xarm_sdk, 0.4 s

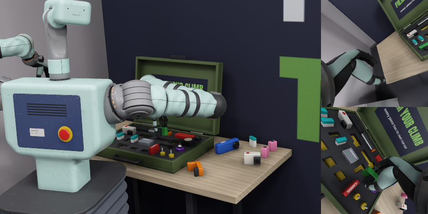R 453 -156 131, -17 -4 -98, 98 -12 -16, 35, tips 13 15 104, 18 63 105, 3 63 105. L 415 312 311, 0 0 -100, -100 0 0, 44, tips 13 -11 105, 18 -68 106, 3 -68 106. Base. Camera -1307 -810 780, 90 33 -29, 32 -94 -6
right.set_servo_cartesian([452.6, -156.0, 131.0, -170.5, 3.6, 83.4])
right.set_gripper_position(369)
right.move_thumb(12.6, 15.3, 104.4)
right.move_index(17.6, 62.6, 105.0)
right.move_middle(2.9, 63.0, 105.1)
left.set_servo_cartesian([415.2, 312.1, 310.8, 179.8, 0.1, -90.2])
left.set_gripper_position(466)
left.move_thumb(12.9, -10.9, 104.8)
left.move_index(18.2, -67.6, 105.7)
left.move_middle(3.5, -67.9, 105.6)
base.move(0.0, 0.0, 0.0)

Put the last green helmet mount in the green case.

right.set_servo_cartesian([458.1, -58.7, 123.1, -168.4, 4.0, 78.3])
right.set_gripper_position(212)
right.move_thumb(13.7, 31.9, 101.3)
right.move_index(17.3, 52.1, 103.1)
right.move_middle(3.1, 56.5, 103.3)
left.set_servo_cartesian([415.2, 312.9, 310.6, 179.8, -0.1, -90.2])
left.set_gripper_position(469)
left.move_thumb(13.0, -11.0, 104.8)
left.move_index(18.2, -67.3, 105.7)
left.move_middle(3.5, -67.5, 105.6)
